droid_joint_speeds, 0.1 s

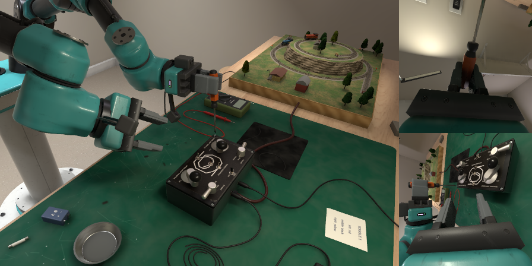R joints -1 63 37 37 47 156, 927 -160 149, 56 66 -50, 25 -71 -66, 44. L joints -20 71 42 47 -38 -58, 967 8 200, 99 13 3, -13 99 -7, 17. Camera 1196 -489 465, -37 71 -60, 87 49 4

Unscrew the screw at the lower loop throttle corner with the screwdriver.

[0.00, 0.01, -0.01, 0.00, 0.00, 0.00, 0.53, 0.10, -0.13, 0.40, -1.42, 0.41, 1.15, 1.00]
